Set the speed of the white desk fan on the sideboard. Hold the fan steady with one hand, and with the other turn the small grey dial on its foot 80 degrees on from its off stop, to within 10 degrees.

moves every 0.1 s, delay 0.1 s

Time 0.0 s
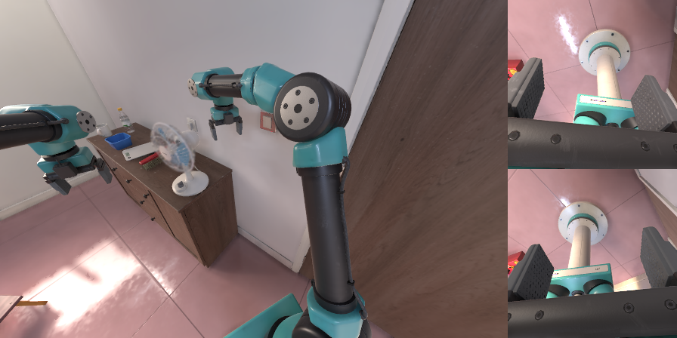C540 R471584402500600499589500545094 L372592339500600499589500546094

hold
R499504501499498501500 L501502502501501499500
R497511502498496502496 L502505506503502497496
R494520503496493503500 L504511511506504495500
R491528504495490504497 L507515515508506493495
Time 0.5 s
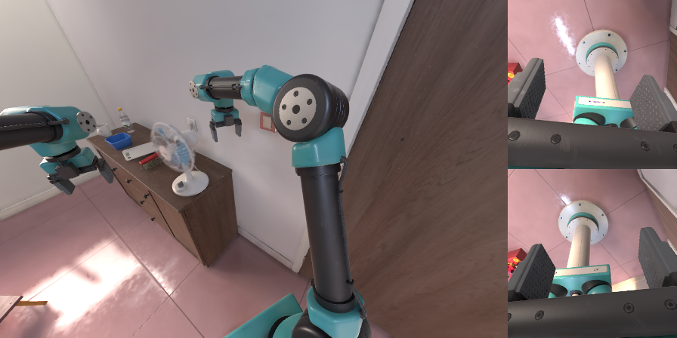C540 R470587403498600497587503549090 L373594341503600503590496544090

R488533506495488506500 L509518519510507492500
R486536507494487508497 L510521521513508491497
R484538508494486509500 L511524524514508491500
R484537509496486510496 L511524525515507492495
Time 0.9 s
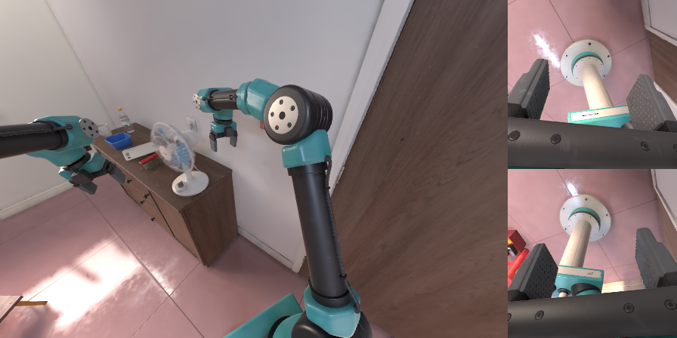C540 R463604406488598486573518566084 L377604351519596521593476529083

R483535510497486511500 L511525527516506493500
R483534510498487512497 L511527528517505494495
R481534511499487513500 L512530530517504496500
R481531511500488513497 L513530531518502497495
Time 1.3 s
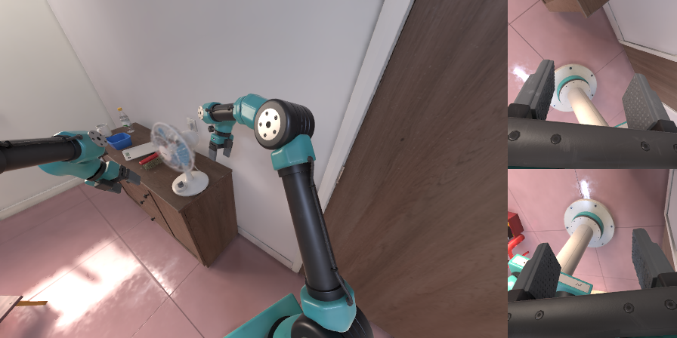C540 R457618410476595479556531577077 L382614362528588539592463515073

R480530512501488513500 L513533534518501499500
R479528511503488513497 L512534535518499502495
R479526512504489513500 L512535535516497505500
R478524512504490514497 L512536535514496507494
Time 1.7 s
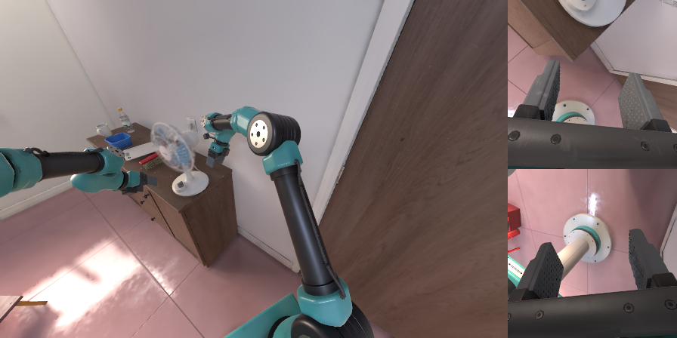C540 R448631415462589476534538586071 L387629377528574561592461505063

R478523513505490514500 L512536535513495509500
R479522513507490513497 L511536534511494512495
R480519512507492512500 L510533532508493513500
R482515511506494511500 L509527527505493512500
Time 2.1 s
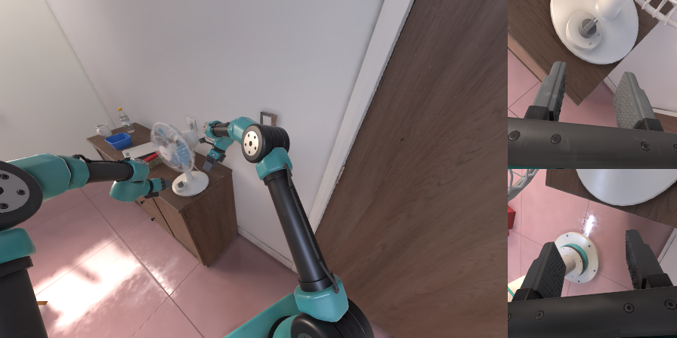C540 R438641420448582476513535593065 L392645392512565575597475507052

R484513510506494510497 L508524523504494511497
R484512510507494509500 L507521520502495510500
R483512510507495509500 L506519518501495509500
R483512510508495510500 L505517516500495508500
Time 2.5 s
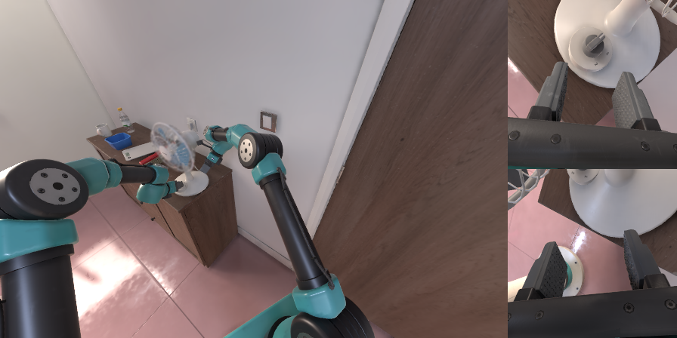C540 R429648425437575479498525597062 L395656403493562578598492515049

R481512512510495511500 L504514513499496507500
R479512513510494511496 L502510509500497505500
R479511512510495510500 L501505505500498503500
R483508510509496509500
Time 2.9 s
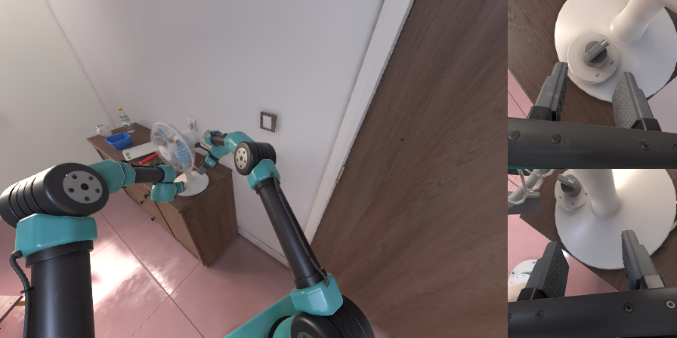C540 R422652430428568483488511599058 L397661407485561577598500520049

R487505508507497507500
R492505506505499504500
R496502503503500502500
R499501500501500501500
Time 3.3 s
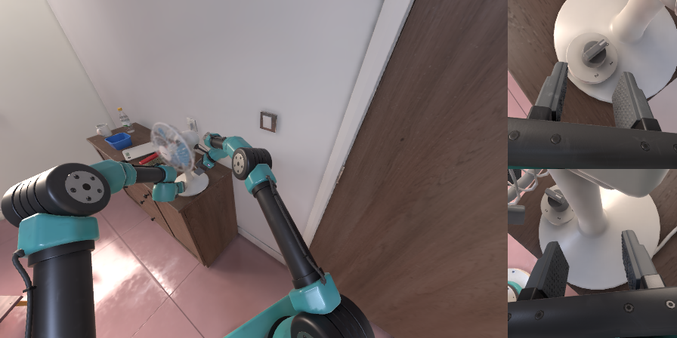C540 R417655433423563487484500599058 L397661407484562577598500520049

hold
hold
R496502500499500503497 L499502504502500500497
R491503499499500506500 L499503508504500501496
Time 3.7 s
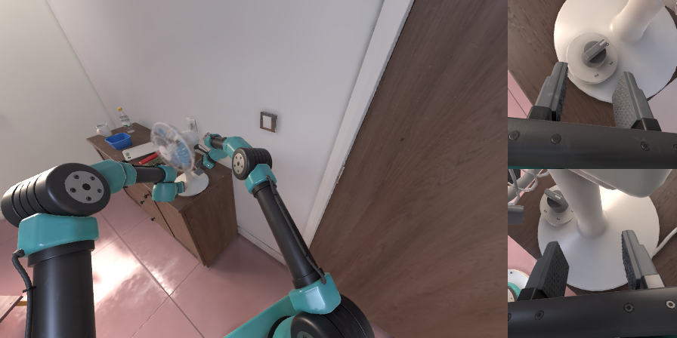C540 R416655433422562488484500599058 L396661407484561577598500520049

R489505498499500508500 L499504510504500501500
R488504497498500509500 L499503510504500501500
R488506497498499509500 L499504510505500501500
R487505497498499509500 L499503510505500501500
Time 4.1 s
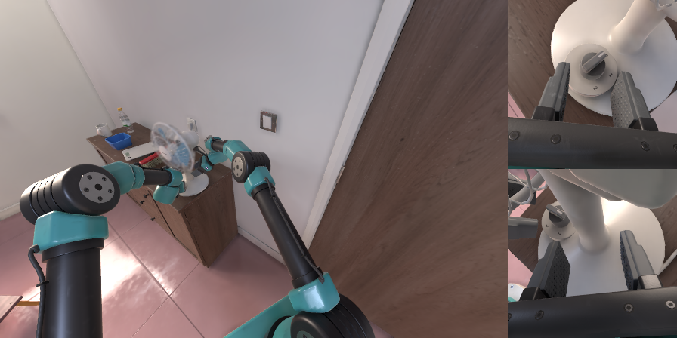C540 R411657432416552486484500599055 L396662411483556581598500520045

R486505497499500507497 L499503509503500501500
R484505497499500505497 L499503509502500501500
R485503498 L498502509502500500500
R488504498500500501475 L498502508
